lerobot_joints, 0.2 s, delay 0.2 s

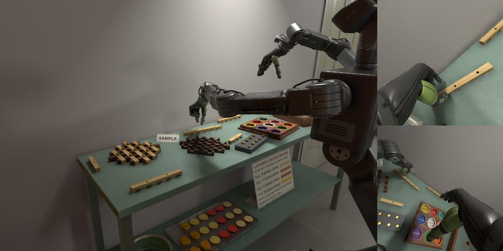R joints 118 36 -83 109 -97 93 -108, 463 -104 328, 1 0 -100, 100 0 1, 96, tips 15 -12 123, 21 106 124, 4 106 125, -13 107 122, -28 104 102. L joints 78 17 -74 50 57 -58 27, 709 135 69, 0 1 -100, -99 13 0, 16, tips 15 -25 124, 15 -69 125, 6 -43 74, -10 -40 66, -21 -39 59. Torso joints 413. Base. Camera -297 968 484, 76 -57 -32, -60 -80 0
{"right_j1.pos": 117.6, "right_j2.pos": 36.3, "right_j3.pos": -83.5, "right_j4.pos": 109.3, "right_j5.pos": -97.4, "right_j6.pos": 93.3, "right_j7.pos": -107.8, "right_grip.pos": 100, "right_thumb_x.pos": 15.0, "right_thumb_y.pos": -12.0, "right_thumb_z.pos": 123.1, "right_index_x.pos": 21.1, "right_index_y.pos": 105.6, "right_index_z.pos": 124.2, "right_middle_x.pos": 4.0, "right_middle_y.pos": 106.3, "right_middle_z.pos": 125.3, "right_ring_x.pos": -12.5, "right_ring_y.pos": 106.7, "right_ring_z.pos": 121.6, "right_little_x.pos": -28.1, "right_little_y.pos": 104.4, "right_little_z.pos": 102.2, "left_j1.pos": 77.8, "left_j2.pos": 17.3, "left_j3.pos": -73.7, "left_j4.pos": 49.9, "left_j5.pos": 56.8, "left_j6.pos": -58.3, "left_j7.pos": 27.2, "left_grip.pos": 17, "left_thumb_x.pos": 14.6, "left_thumb_y.pos": -25.2, "left_thumb_z.pos": 124.0, "left_index_x.pos": 14.8, "left_index_y.pos": -69.2, "left_index_z.pos": 125.3, "left_middle_x.pos": 6.1, "left_middle_y.pos": -43.0, "left_middle_z.pos": 74.2, "left_ring_x.pos": -10.1, "left_ring_y.pos": -40.2, "left_ring_z.pos": 66.0, "left_little_x.pos": -21.2, "left_little_y.pos": -38.8, "left_little_z.pos": 59.3, "t1.pos": 413.4, "forward.pos": 0.0, "left.pos": 0.0, "turn_left.pos": 0.0}

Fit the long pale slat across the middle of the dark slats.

{"right_j1.pos": 117.6, "right_j2.pos": 36.3, "right_j3.pos": -83.5, "right_j4.pos": 109.2, "right_j5.pos": -97.4, "right_j6.pos": 93.2, "right_j7.pos": -107.8, "right_grip.pos": 100, "right_thumb_x.pos": 14.9, "right_thumb_y.pos": -12.0, "right_thumb_z.pos": 123.1, "right_index_x.pos": 21.1, "right_index_y.pos": 105.6, "right_index_z.pos": 124.3, "right_middle_x.pos": 3.9, "right_middle_y.pos": 106.3, "right_middle_z.pos": 125.3, "right_ring_x.pos": -12.6, "right_ring_y.pos": 106.7, "right_ring_z.pos": 121.6, "right_little_x.pos": -28.2, "right_little_y.pos": 104.3, "right_little_z.pos": 102.2, "left_j1.pos": 76.8, "left_j2.pos": 16.5, "left_j3.pos": -73.9, "left_j4.pos": 48.8, "left_j5.pos": 56.0, "left_j6.pos": -57.2, "left_j7.pos": 27.4, "left_grip.pos": 17, "left_thumb_x.pos": 14.7, "left_thumb_y.pos": -25.0, "left_thumb_z.pos": 124.0, "left_index_x.pos": 14.5, "left_index_y.pos": -68.8, "left_index_z.pos": 125.2, "left_middle_x.pos": 6.0, "left_middle_y.pos": -43.2, "left_middle_z.pos": 74.1, "left_ring_x.pos": -10.2, "left_ring_y.pos": -40.0, "left_ring_z.pos": 65.9, "left_little_x.pos": -20.8, "left_little_y.pos": -38.8, "left_little_z.pos": 59.4, "t1.pos": 413.4, "forward.pos": 0.0, "left.pos": -0.1, "turn_left.pos": 0.0}
